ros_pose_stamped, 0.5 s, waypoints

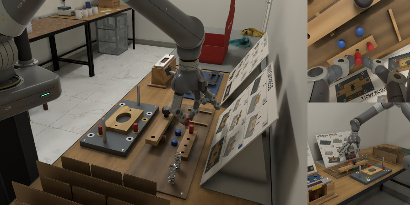R 572 365 911, 3 7 -100, 24 97 8, 11, tips 0 -19 175, 30 111 168, 0 15 178, -30 114 165. Base. Camera 960 -312 1364, -55 69 -46, 78 63 2
pose: {position: {x: 0.5716, y: 0.3647, z: 0.9109}, orientation: {x: 0.123, y: 0.992, z: 0.037, w: 0.010}}
gripper: {position: 0.0106}
thumb: {thumb_x: 0.0000, thumb_y: -0.0190, thumb_z: 0.1752}
index: {index_x: 0.0303, index_y: 0.1114, index_z: 0.1679}
middle: {middle_x: 0.0000, middle_y: 0.0149, middle_z: 0.1775}
ring: {ring_x: -0.0303, ring_y: 0.1143, ring_z: 0.1652}
base: {forward: 0.0000, left: 0.0000, turn_left: 0.000}

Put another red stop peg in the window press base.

pose: {position: {x: 0.4664, y: 0.3646, z: 0.9556}, orientation: {x: -0.037, y: 0.999, z: 0.035, w: 0.000}}
gripper: {position: 0.0000}
thumb: {thumb_x: 0.0000, thumb_y: -0.0106, thumb_z: 0.1724}
index: {index_x: 0.0303, index_y: 0.1091, index_z: 0.1694}
middle: {middle_x: 0.0000, middle_y: 0.0021, middle_z: 0.1728}
ring: {ring_x: -0.0303, ring_y: 0.0989, ring_z: 0.1751}
base: {forward: -0.0001, left: 0.0000, turn_left: 0.000}
